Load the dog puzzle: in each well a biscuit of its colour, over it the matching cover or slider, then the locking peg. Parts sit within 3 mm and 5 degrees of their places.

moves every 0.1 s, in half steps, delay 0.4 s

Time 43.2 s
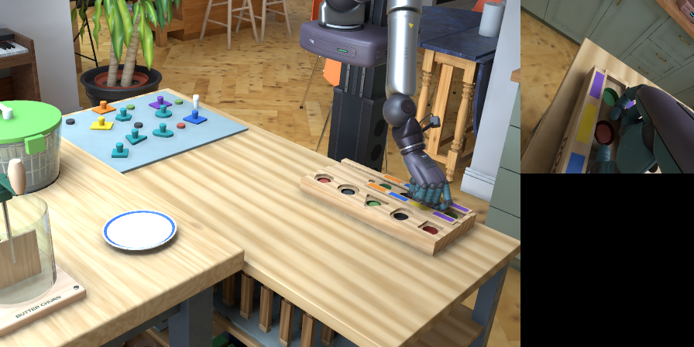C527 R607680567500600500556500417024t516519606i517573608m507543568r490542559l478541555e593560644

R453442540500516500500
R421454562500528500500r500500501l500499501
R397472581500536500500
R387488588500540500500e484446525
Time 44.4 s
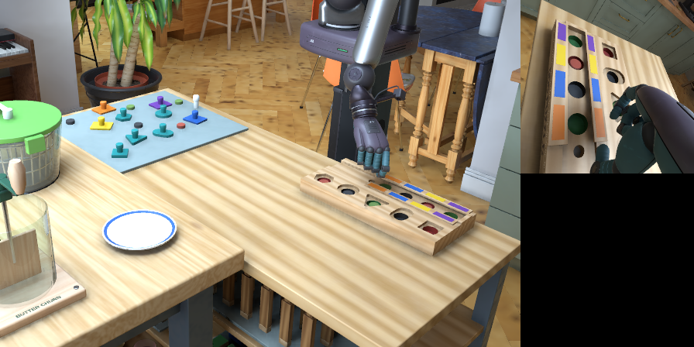C527 R576670591500600500521500402023t517521606i516574607m506543574r490540566l479540559e590542652

R382500594500542500500e470506489
R382498594500542500500e463508487
R382498594500542500500e457510485
R382498592500542500500e448510483
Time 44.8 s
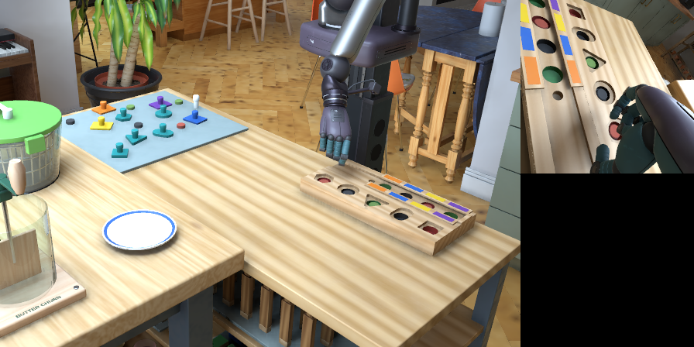C527 R557670605500600500498500400023t517520606i516574607m506543574r490540566l479540559e590541652

R382500592500542500500e441512483
R382498592500542500500e434514485
R382498594500540500500e428514486
R382498594501540502500
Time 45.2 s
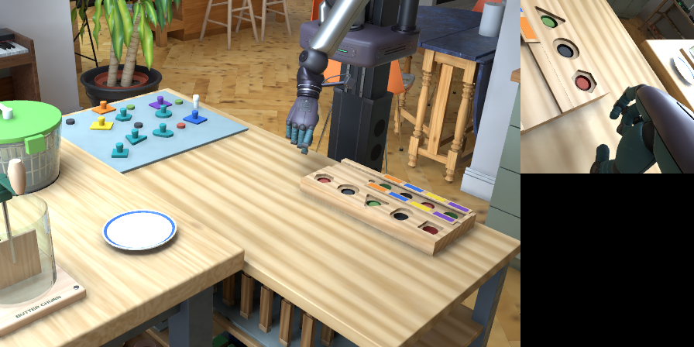C527 R537670620500600499474499403023t517520606i516574607m506543574r490540566l479540559e584542650

R382500594501542502500
R384500591500542500500e414514496
R384498591500542500500e408514504
R382498592500542500500e410514505
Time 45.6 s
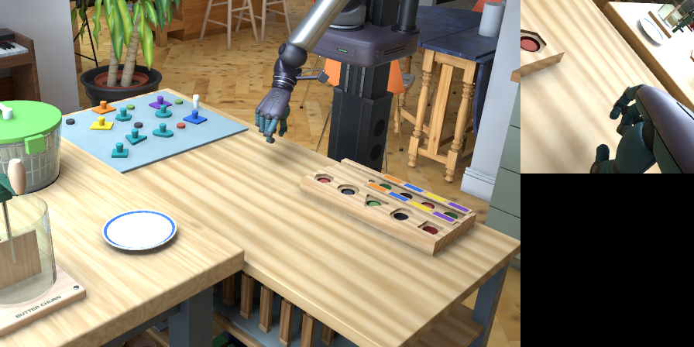C527 R518670634500600499452500412023t517520606i516574607m506543574r490540566l479540559e574544648

R382498592500542500500e408514512
R382498592500542500500
R384498593500542500500
R382500594501540502500e408514527
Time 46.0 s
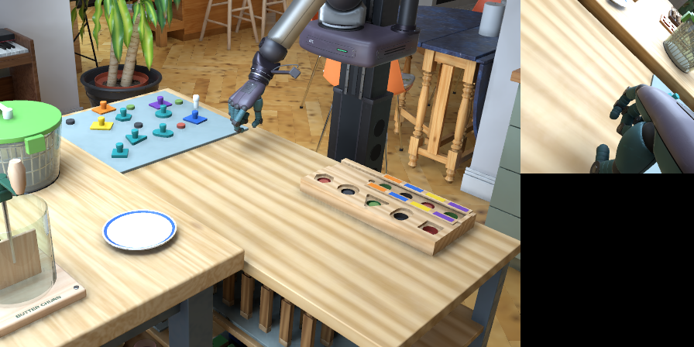C527 R499670649500600500433500426023t517520606i516574607m506543574r490540566l479540559e559546647

R382500594501542502500e411512532
R382500594501542502500e413512538
R382498592500542500500e414508544
R384498591500542500500
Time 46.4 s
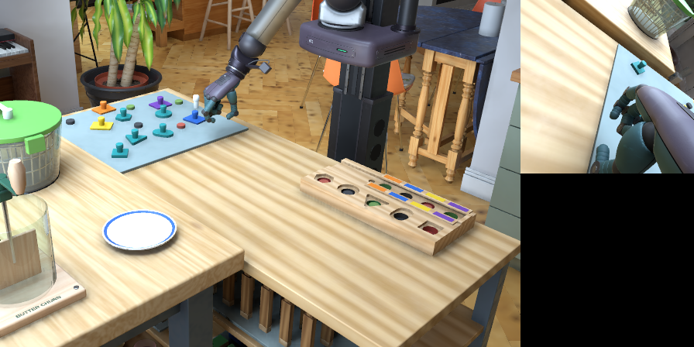C527 R480670663500600500417500443023t517520606i516574607m506543574r490540566l479540559e544548650

R382498592500542500500
R384498591501542502500
R382498594501542502500e421506567
R384498591501540502500e423506575
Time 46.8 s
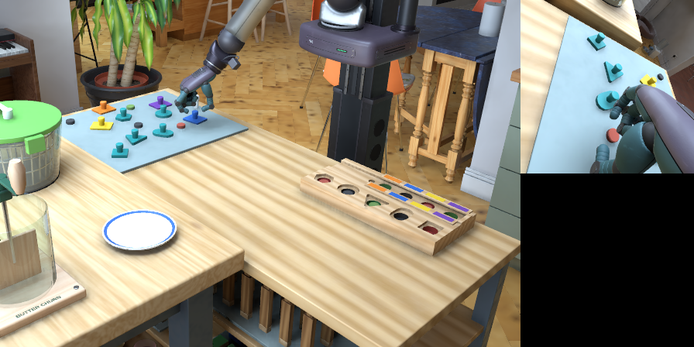C527 R460670678500600500407500464023t517520606i516574607m506543574r490540566l479540559e529550656

R384498591500540500500e422504587
R384500591500542500500
R384502591500542500500
R389508588501540502500
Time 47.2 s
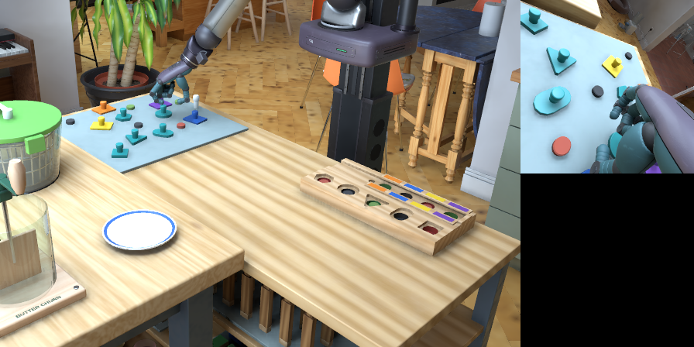C527 R441670693500600500401500487023t517520606i516574607m506543574r490540566l479540559e515550666

R396520582501536502500
R416532566501530502500
R444544546501520502500
R471540524
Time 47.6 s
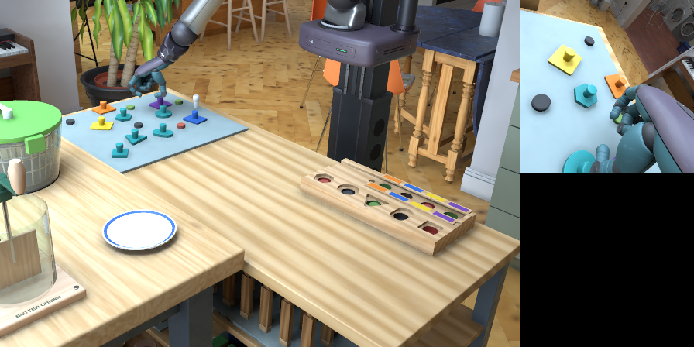C527 R422671707501600500401501510023t517520606i516574607m506543574r490540566l479540559e502550682

R491528506501504502500
hold
hold
hold
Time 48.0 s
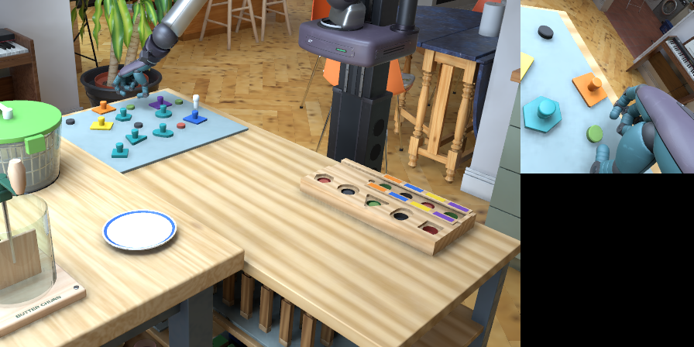C527 R409677718500600500403500526023t517520606i516574607m506543574r490540566l479540559e491554706

hold
hold
hold
hold
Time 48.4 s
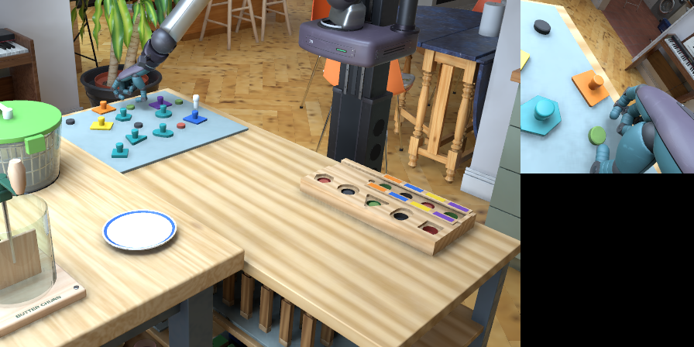C527 R408679718500600500404500527023t517520606i516574607m506543574r490540566l479540559e489558705

R504498501
hold
hold
R502498499
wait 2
R502516499t500505500i500495500
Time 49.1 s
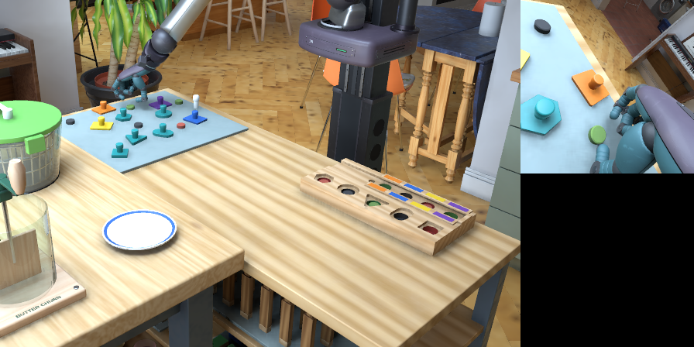C527 R408679718500600500404499527023t517520606i516574607m506543574r490540566l479540559e489558704

R502532499499500498500
R502542499
R502536499i500495500
R502522501t500501500
Rt500497500i501495500
Rt500496500i501495501
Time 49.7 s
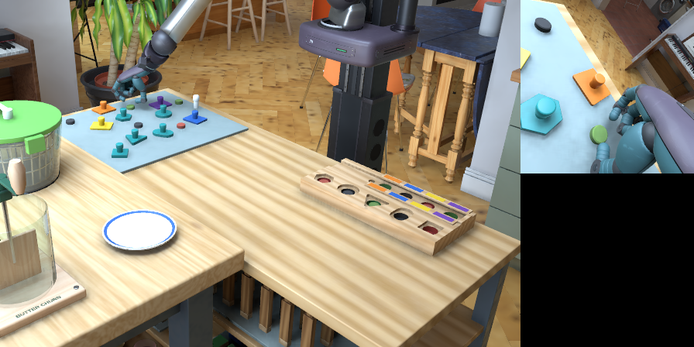C527 R408681718500600500404500527018t517524606i517570607m506543574r490540566l479540559e489560703

hold
Ri500496501
Ri500495500
Ri500495500
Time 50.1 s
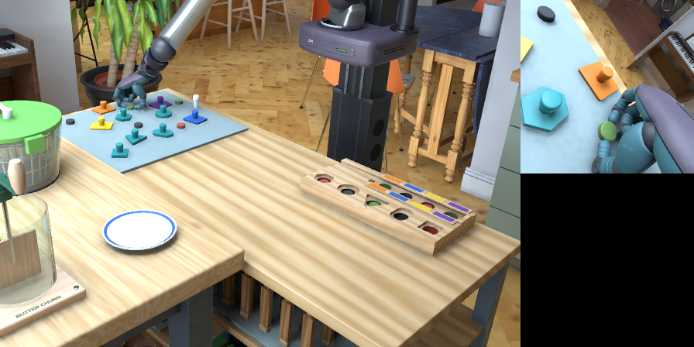C527 R408686718500600500404500527014t517525606i517565607m507543574r490540566l479540559e488564703

Rt500501500i500499500
Rt500504499i500499499m500500499r500500498l500500499
Rt500505499i500498499m500500497r500500497l500500497
R504490501t501505499i501497499
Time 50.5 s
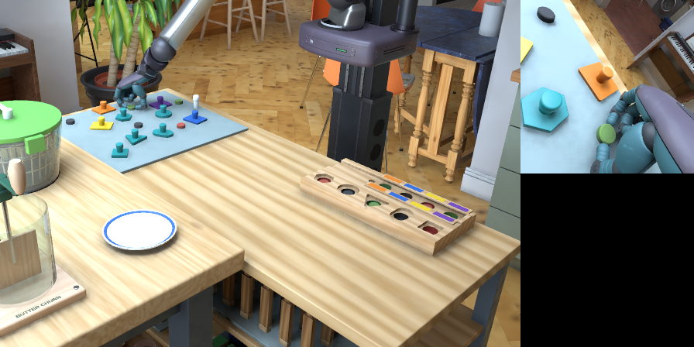C527 R408686718500600500404500527015t517522607i518561608m507543574r490540566l479540559e488564703

R506468500i501496499m500500497r500500497
R514440492500496500500t500502499m500500497r500500497l501501498
R534414479500488500500m500500497l501501498
R563416456500478500500t499500499i500496498m500500497r500500497l500501498
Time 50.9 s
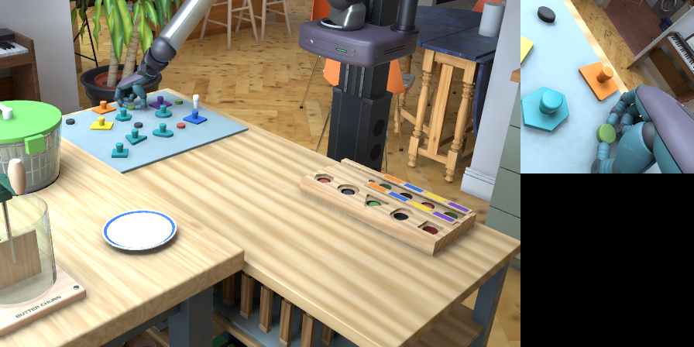C527 R408686718500600500404500527013t517524606i518560607m507544573r490540565l479540558e488564703

R591436436500468500500i500497498r500501498l500500498
R610462423500460500500l500500499
R617480417500456500500r500501500
R618488417500456500500i501496498l500500501
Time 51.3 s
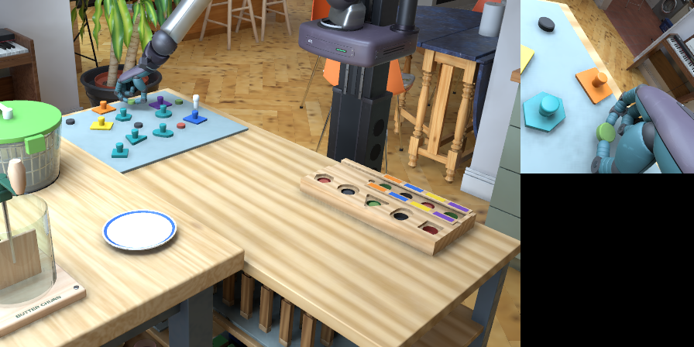C527 R410679717500600500403500525012t517525607i518561608m507544569r490540561l479540555e490557703

R618494417500456500500t500502499e575498401
R620496416500454500500r499501499l501500500e576498413
R620498416500454500500t500503499i501495498m500501499l500500499e575498424
R622500416500454500500m500501498r500501498l500500498e576494434
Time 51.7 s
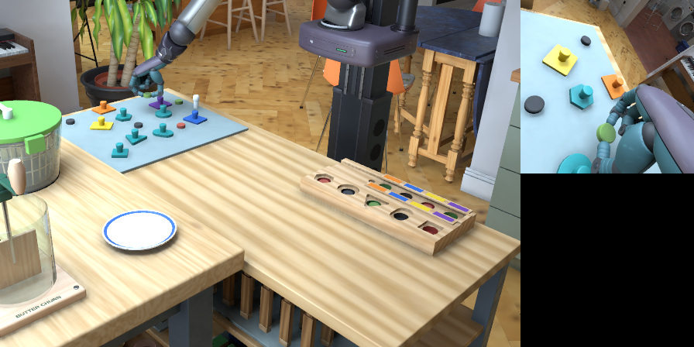C527 R425671705500600500400500505013t517524606i518561608m507544567r490541559l479541554e502550682

R622500416500454500500t500502499e576492442
R622500416499454498500e575490449
R620500414499454498500e577490455
R620500414498456499500e578490458
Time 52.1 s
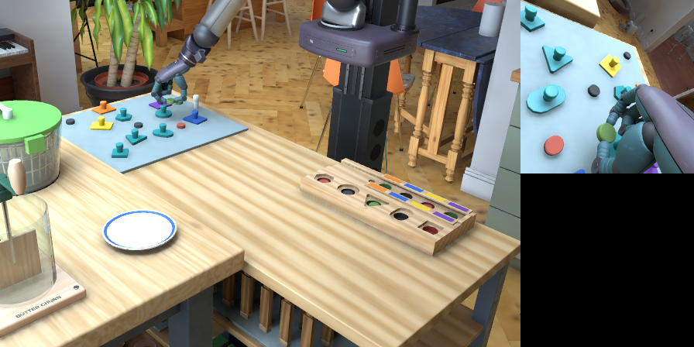C527 R444670691500600501402500480012t517525606i518561608m507544567r490542559l479541554e515550666

R620500416498454499500e579490462
R620500416500454500500
R620500416500454500500
R620500416500454500500e588486474
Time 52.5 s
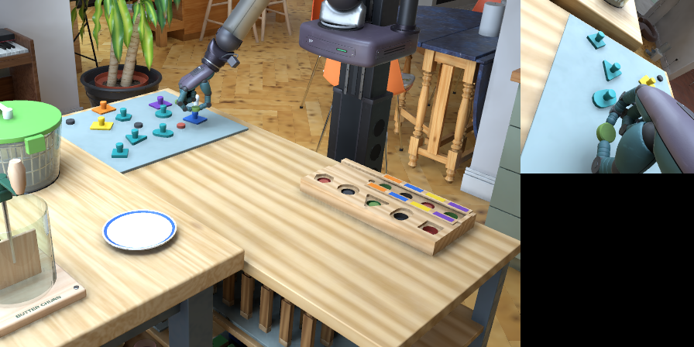C527 R464670677500600501411500455012t517525607i518561608m507545565r490542558l478541553e527549657

R620500416499456498500e586486481
R620498416499454498500e587486485
R620498416499456498500e587484491
R620498416499454498500e586484496
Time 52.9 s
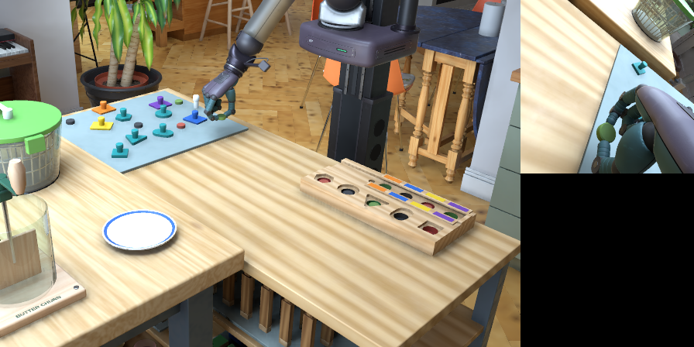C527 R484670663499600501425500434012t517525607i518561608m507545565r490542558l478541553e541547651

R620500416499454498500
R620500416500454500500
R620500416498454501500e576486507
R620498416498454501500e575486509
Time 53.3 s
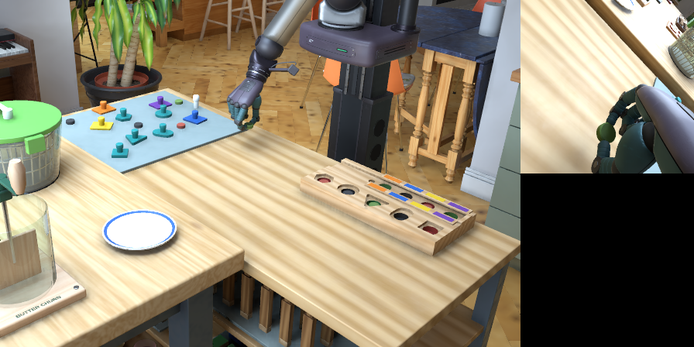C527 R503670649500600501444500417012t517525607i518561608m507545565r490542558l478541553e556545648

R620498416498454499500e567488511
R618498417499454498500e561488513
R618498417499456498500
R618498417500456500500
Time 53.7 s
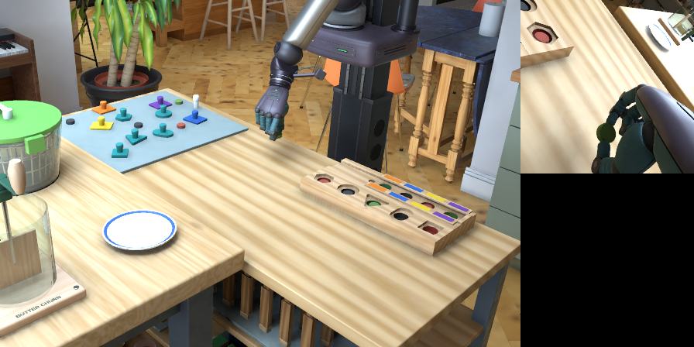C527 R523670635500600501467501406012t517525607i518561608m507545565r490542558l478541553e569542648

R620498416500456500500
R620498416500454500500e533498508
R620498416500454500500e528502505
R620498416498454499500e525508500
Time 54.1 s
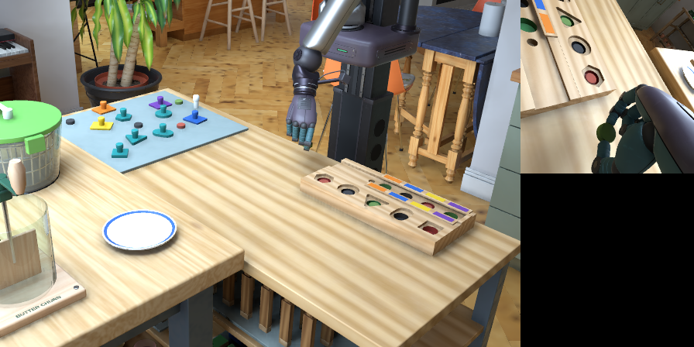C527 R542670620500600501493501400012t517525607i518561608m507545565r490542558l478541553e580540650

R618502417498454499500e515516494
R613512420498458499500e513526486
R601528429500462500500e511540478
R579542446500470500500e512550474
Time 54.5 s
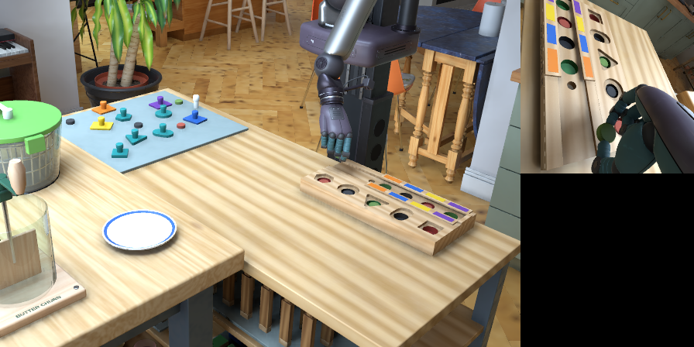C527 R562670606500600501518501402012t517525607i518561608m507545565r490542558l478541553e586539652

R549550468
R523542486
R508526498
hold
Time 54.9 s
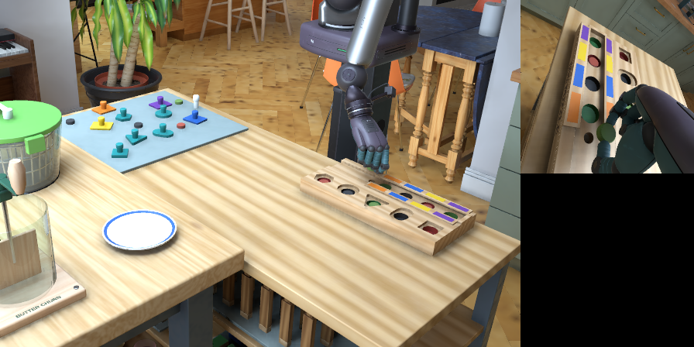C527 R580672593500600500541500409012t517525607i518561608m507545565r490542558l478541553e588542650

R501502502
hold
hold
R499498502500498500500
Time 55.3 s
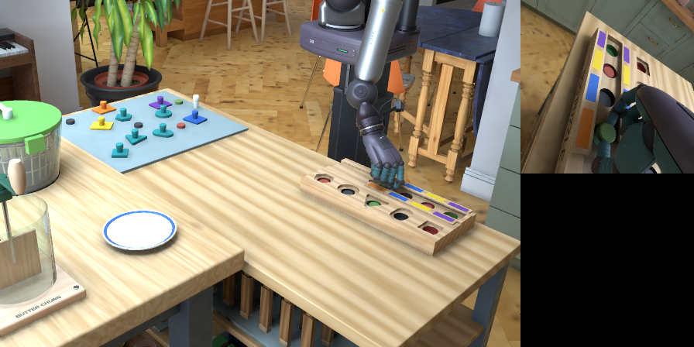C527 R587679588500600501549501413012t517525607i518561608m507545565r490542558l478541553e589550647

hold
Rt500501499i500498499
Rt501500500i500499500
Rt500498500i500502500
Rt499495500i500504500
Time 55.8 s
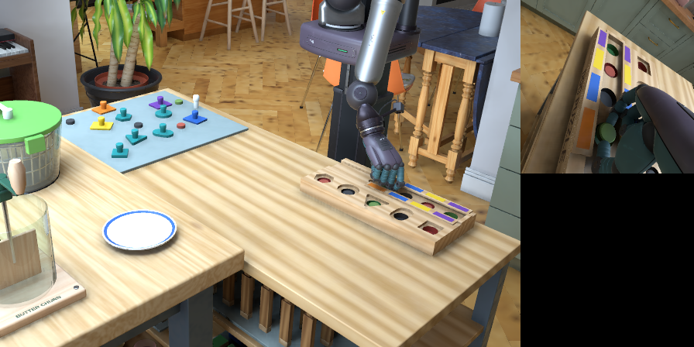C527 R587680588500600500549500413012t517525607i518561608m507545565r490542558l478541553e589550647

Rt499491501i499512499m500500502r500500502l500500502
Rt498492500i498512499m500499505r500498503l500499504
Rt500499500i499508500m500499507r500497504
Rt500503499i499502500r500498504l500500503
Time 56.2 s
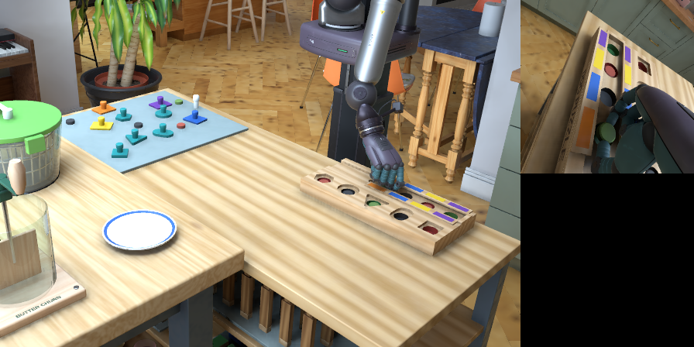C527 R587680588500600501549501413014t517524607i518562608m507545565r490542558l478541553e589550647

R501484504m500500504r500499503l501500502
R499462504
R481446513498508501500r500500502l500500502
R447444533498520501500l500500502
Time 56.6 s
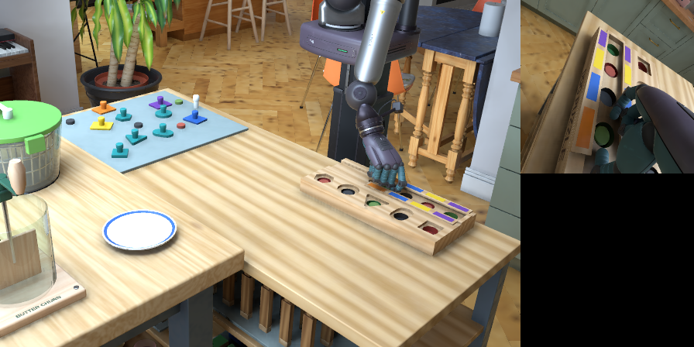C527 R587680588500600501549501413027t516517607i517574607m507544570r490540561l478540556e589550647

R413456552500532500500e485454523
R387472565500540500500r500501501l501499501e484466517
R376486572500544500500e482480509
R373494575500546500500e478490502
